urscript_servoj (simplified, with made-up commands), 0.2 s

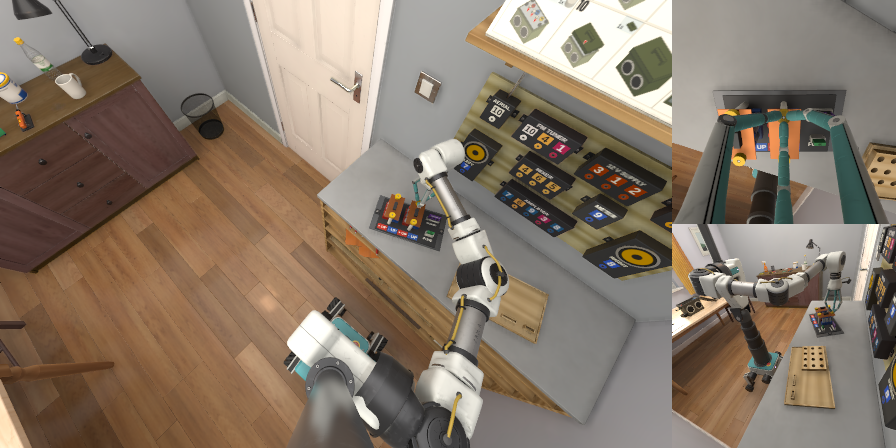R joints 78 -1 -72 65 69 -100 163, 659 101 103, 1 0 -100, -19 -98 0, 8, tips 0 -11 200, 9 6 199, -10 5 199. Torso joints 363. Base. Camera 49 35 1045, 31 26 -92, 63 -77 0
servoj([1.3536, -0.0178, -1.2609, 1.1393, 1.1985, -1.7381, 2.8486])
rq_move(243)
set_thumb([0.000, -0.011, 0.200])
set_index([0.009, 0.006, 0.199])
set_middle([-0.010, 0.005, 0.199])
set_torso([0.363])
set_base([0.000, 0.000, 0.0000])

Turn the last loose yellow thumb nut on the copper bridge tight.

servoj([1.3525, -0.0181, -1.2595, 1.1401, 1.1989, -1.7409, 2.8586])
rq_move(235)
set_index([0.014, 0.008, 0.202])
set_middle([-0.014, 0.006, 0.201])
set_base([0.000, 0.000, 0.0001])
